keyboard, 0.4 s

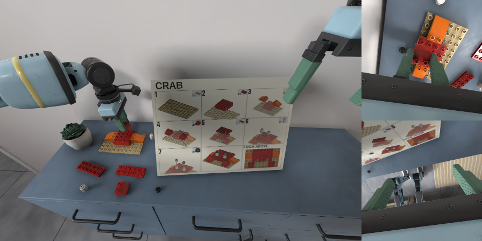R 256 131 203, 0 100 0, 100 0 -5, 110. L -218 366 370, 7 100 1, 4 1 -100, 30. Base. Camera 437, 0 68 73, 100 0 0

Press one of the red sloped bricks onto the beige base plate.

L> a25 f1 s24 e36 x13
